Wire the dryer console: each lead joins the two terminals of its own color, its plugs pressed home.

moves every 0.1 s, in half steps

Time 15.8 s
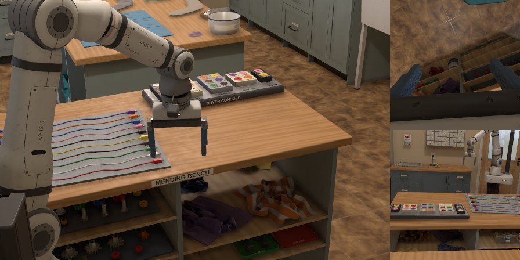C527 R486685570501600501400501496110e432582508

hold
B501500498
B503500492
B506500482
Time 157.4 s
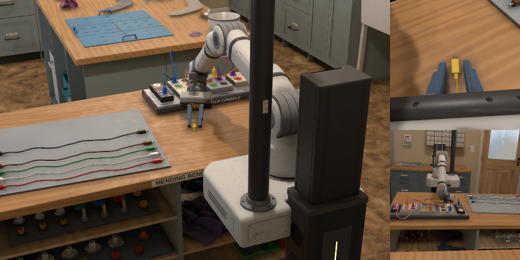C527 R493743729493558419400500508026e523656705

hold
R499504498500500500474
hold
hold
hold
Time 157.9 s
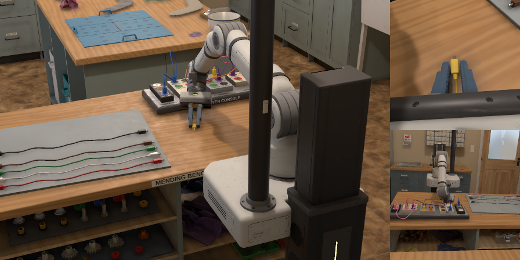C527 R492743729493558419400499508012e523656705

hold
hold
R502498499
R502488499
R503470505506496499500
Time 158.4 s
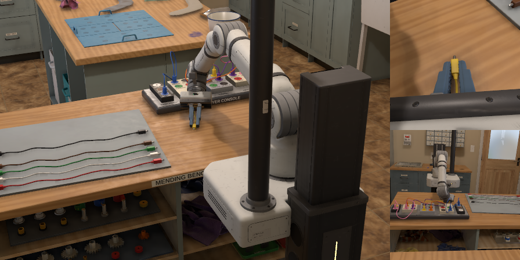C527 R493742729493558419400500508011e523655705

R508448509513492499500
R512426516523488501500
R518408524535482501500
R524396530544478500500
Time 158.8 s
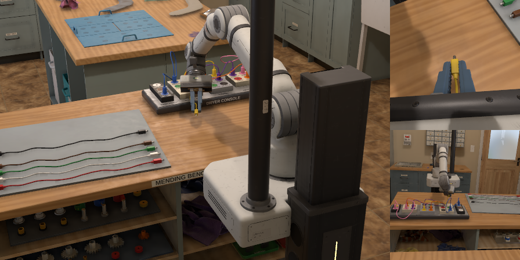C527 R495727733500571430400499499011e524638699

R529392534549474502500
R534398540551474505500
R543412547551474508500
R553436557547476510500
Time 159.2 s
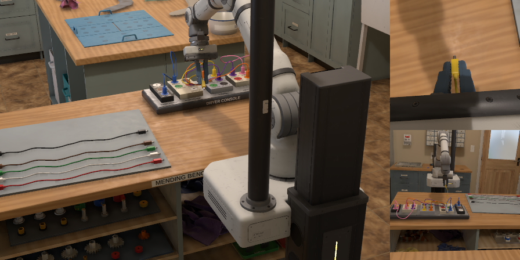C527 R503705741507592462402499480011e529614685

R564460572543478510500
R570478582539478512500
R576490588537480513500
R581494590538480515500
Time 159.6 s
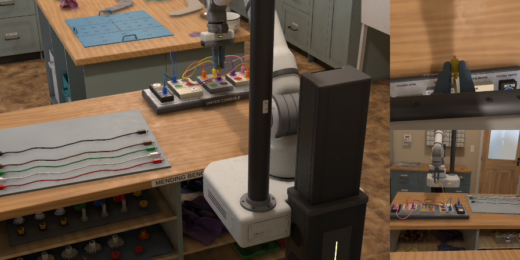C527 R518699759502600492407499464011e539606680

R582496591537480516500
R582496591535480517500
R582500591536480519500
R582500591535480521500
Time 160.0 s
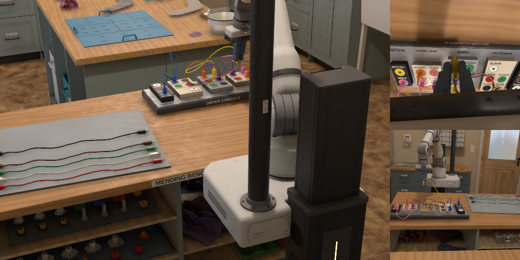C527 R536698778489598518414500449011e550606682

R584500590533482522500
R580508588531484522500
R575516584527484519500
R565522574522486518500
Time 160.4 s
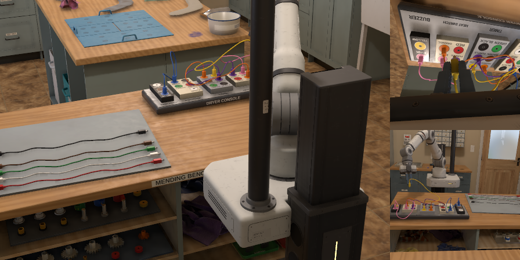C527 R553699797471589537422500438011e563614690

R553526562517490513500
R539524544512494509500
R525516527506496506500
R513508515505498504500
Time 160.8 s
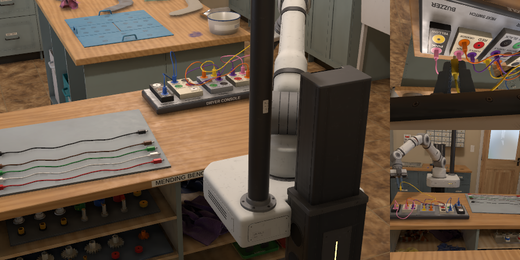C527 R563704808462583542425500433011e570624696

hold
hold
hold
hold
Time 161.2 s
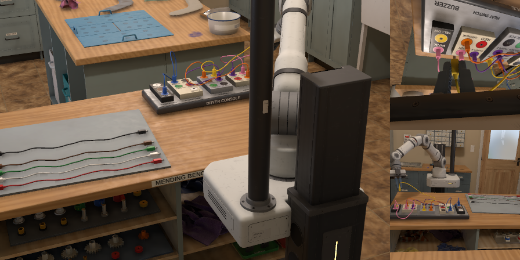C527 R563705808462582543425500433011e571625697

R498508508497500499500
R498518517
R497534531
R497542543
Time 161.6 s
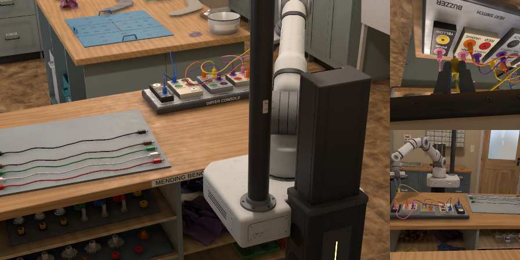C527 R563708812462582542426500433011e571631700

R496548546
R498548540
R499542526
R499536514
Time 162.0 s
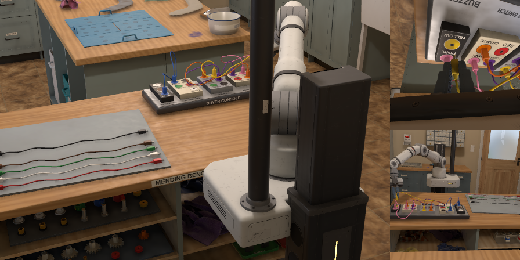C527 R562719821462582542426500433011e571646707

R499526505
R499520503
R500512500
R499510498
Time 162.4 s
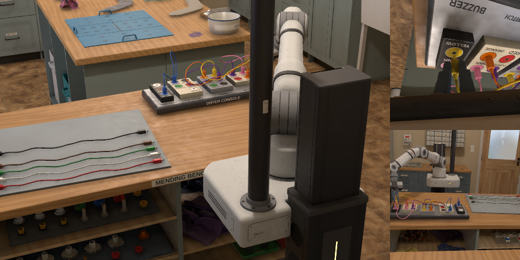C527 R562724822462582542426500433011e571650708

R501510497
R502512499
R500516500
R500520500
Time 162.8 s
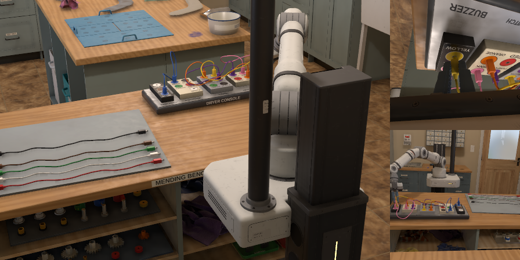C527 R562725821462582543425500433011e571651709

R497524499
R497528499
R498530501
R498530501
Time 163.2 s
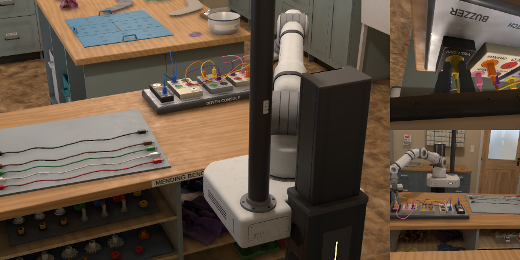C527 R562727821462581544425501433011e571651709

R498532501
hold
R498524501
R498516501
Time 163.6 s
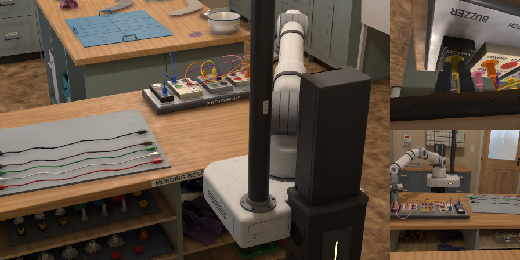C527 R562727821462581543426500433011e572651709

R498508501
R498500501
hold
hold
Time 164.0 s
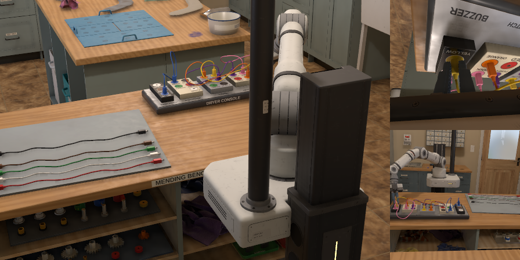C527 R562727821462582542425500433011e571651709

R500500500500500500515
hold
hold
hold
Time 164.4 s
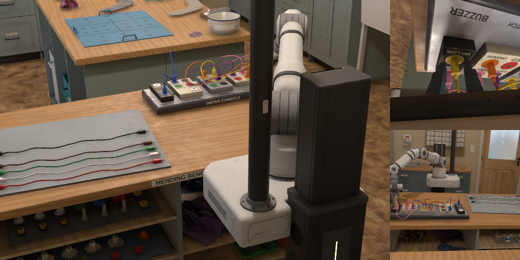C527 R562727821462582542425500433026e571651709

R501494497
R502488496
R506474490
R509458483497498499500
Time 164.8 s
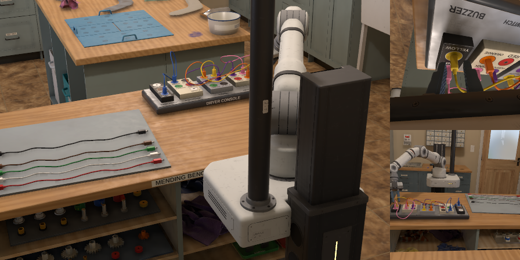C527 R563723820462582542426500433026e572648708

R506438474496496498500
R500426463494494494500
R484424452490490490500
R461438439485486486500
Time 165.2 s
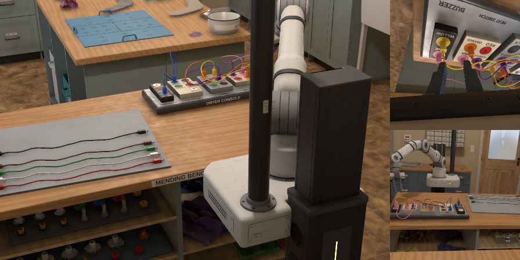C527 R561708811465587535430500429026e570635703

R435460431483482482500
R414480425481478479500
R402492420479476475500
R396498419478476473500
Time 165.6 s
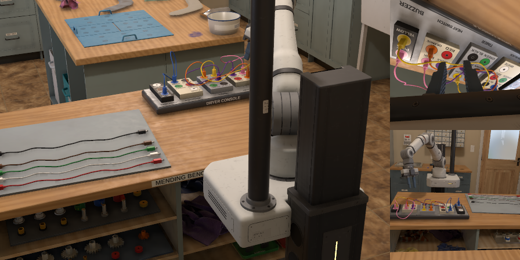C527 R542704795476595517442500419026e559622696

R394498420480476472500
R394498420481476471500
R396498419484476472500
R396498419486476471500
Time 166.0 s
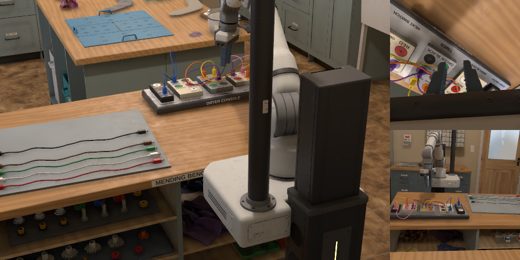C527 R519703777495600502458500409026e542616690

R396498419486476471500
R394498420488476470500
R395498421489476469500
R395498421491476468500
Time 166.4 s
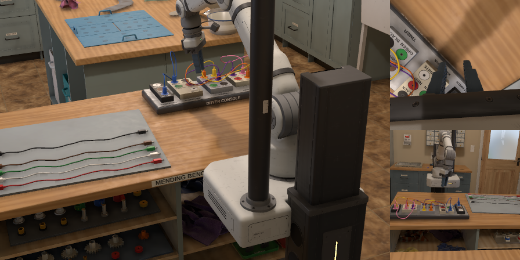C527 R496703759519598495475500403026e525615684

R394500422492476470500
R393500421494476469500
R394500420496476468500
R393498421496476468500
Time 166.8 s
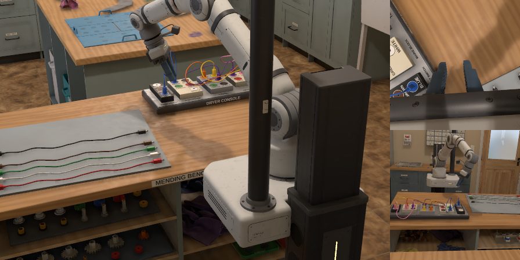C527 R472703742543590497493500400026e507620677

R395500421498478469500
R396504423498478469500
R404516428501476469500
R416534437501478469500
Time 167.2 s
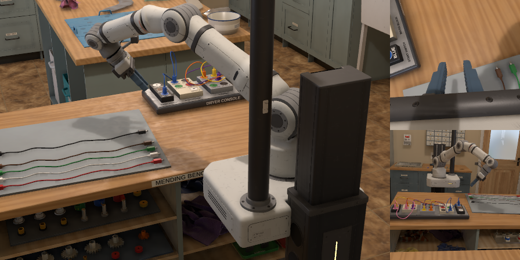C527 R450705726562578506511500401026e487632669

R431554447504480470500
R443576456505480472500
R454582464505480476500
R464578470504482479500
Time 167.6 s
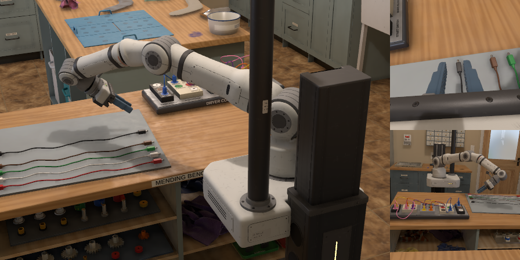C527 R438721717575564519525499403026e473654662

R474560478504486484500
R482540485503492489500
R491522492501496495500
hold
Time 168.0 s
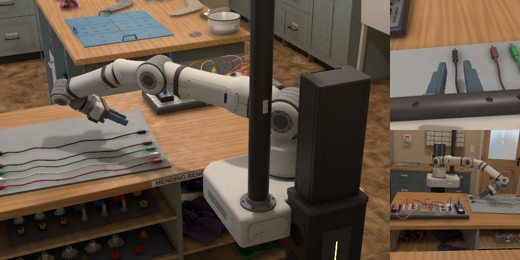C527 R435729714578557524530499405026e468667659

hold
R500500500
hold
hold
hold
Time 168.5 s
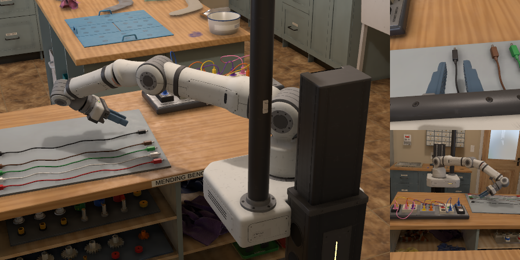C527 R435729714578557524530499405026e468668659

R511506503
R523516508
R539526512
R548536516501500502500
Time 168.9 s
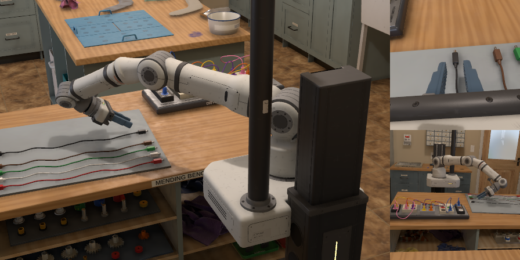C527 R440733715578557524530499405026e469663660

R545538514
R534532511
R522524506
R511514503
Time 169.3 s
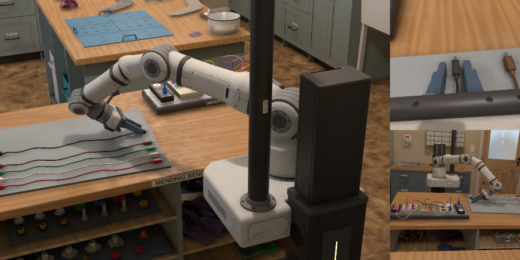C527 R447740718578558525530500405026e472660663

R503506501
hold
hold
R500500500500500500474
hold
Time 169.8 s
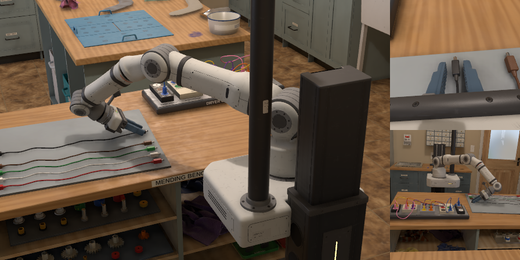C527 R448741718578558525530500405026e472660663

hold
hold
hold
hold
hold
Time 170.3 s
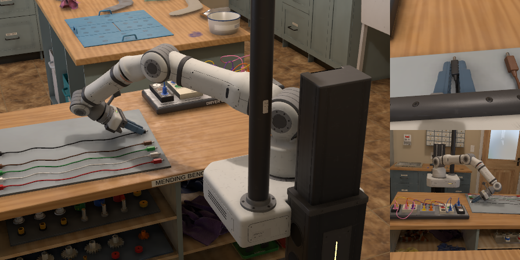C527 R448741718578558525530500405011e472660663

R500492500
R503480501
R510458501499504505500
R518438504497508511500
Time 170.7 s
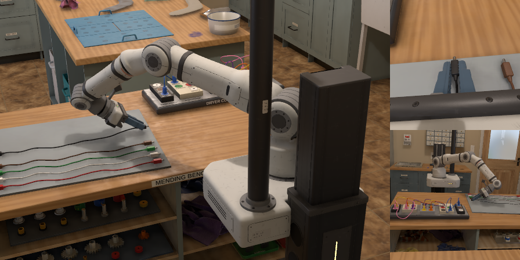C527 R449734718577560523529500404011e473655663

R532418505495514519500
R544406505493518525500
R553398504495522528500
R560400505495524528500
